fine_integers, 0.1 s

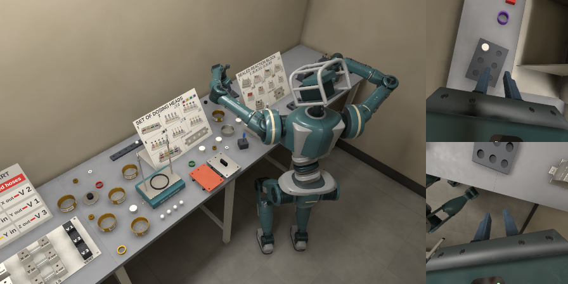R 400 -238 1005, 0 -1 -100, 91 -42 0, 27. L 611 341 911, 27 -38 -88, -80 -60 1, 30. Base. Camera -1059 615 2094, 70 -7 -71, -10 -99 0
40025,-23775,100489,26470,16854,-59,2698,61075,34062,91107,25462,-12734,6234,2960,0,0,0

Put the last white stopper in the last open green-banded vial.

40019,-23762,100498,26487,16858,-79,2698,65058,32205,89503,26193,-11589,6548,2959,-4,1,-6
